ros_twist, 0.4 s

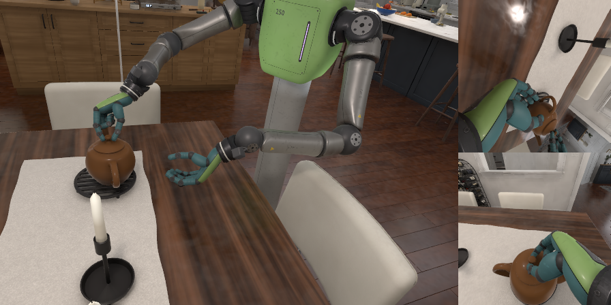R 724 -188 162, 39 45 -80, 76 -65 0, 7, tips 15 31 124, 16 60 125, 6 45 63, -10 43 56, -22 42 51. L 666 16 140, 57 -82 3, -29 -17 94, 33, tips 15 -23 124, 21 -71 125, 4 -71 125, -13 -71 121, -27 -73 109. Camera 1132 517 640, -69 -48 -54, -62 77 12

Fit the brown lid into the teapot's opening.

right_twist: {linear: {x: -0.001, y: 0.000, z: 0.021}, angular: {x: 0.00, y: 0.00, z: 0.00}}
right_gripper: {position: 0.009}
right_thumb: {thumb_x: -0.002, thumb_y: -0.034, thumb_z: 0.009}
right_index: {index_x: -0.004, index_y: 0.032, index_z: 0.009}
right_middle: {middle_x: 0.000, middle_y: 0.000, middle_z: 0.000}
right_ring: {ring_x: 0.000, ring_y: 0.000, ring_z: 0.000}
right_little: {little_x: 0.000, little_y: 0.000, little_z: 0.000}
left_twist: {linear: {x: 0.000, y: 0.000, z: 0.000}, angular: {x: 0.00, y: 0.00, z: 0.00}}
left_gripper: {position: 0.033}
left_thumb: {thumb_x: 0.000, thumb_y: 0.000, thumb_z: 0.000}
left_index: {index_x: 0.000, index_y: 0.000, index_z: 0.000}
left_middle: {middle_x: 0.000, middle_y: 0.000, middle_z: 0.000}
left_ring: {ring_x: 0.000, ring_y: 0.000, ring_z: 0.000}
left_little: {little_x: 0.000, little_y: 0.000, little_z: 0.000}
